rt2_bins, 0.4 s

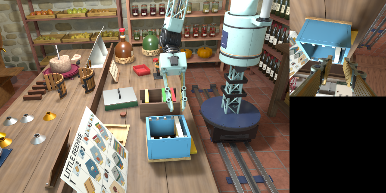R 589 819 170, -1 78 -62, -100 -2 0, 35. Base. Camera 716 1648 706, 1 -86 -50, -100 1 -4

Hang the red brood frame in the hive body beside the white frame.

0 125 58 128 128 128 126 203 128 128 128
